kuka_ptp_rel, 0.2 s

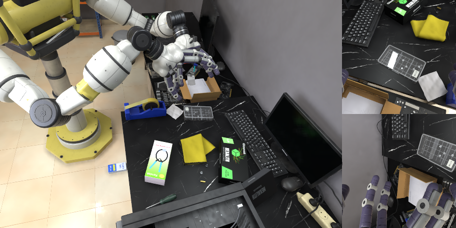R joints 68 7 -49 87 -139 78 16, 921 110 270, 62 45 -65, -45 -48 -76, 202, tips 29 -117 235, 29 117 235, -29 117 234, -29 -116 235. L joints 51 31 -33 103 -131 74 -80, 917 201 207, 67 -43 -61, -54 -84 1, 202, tips 29 117 235, 29 -117 234, -29 -117 235, -29 117 235. Torso joints 553. Camera 1154 -692 944, -25 61 -76, 88 46 8

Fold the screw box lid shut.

END
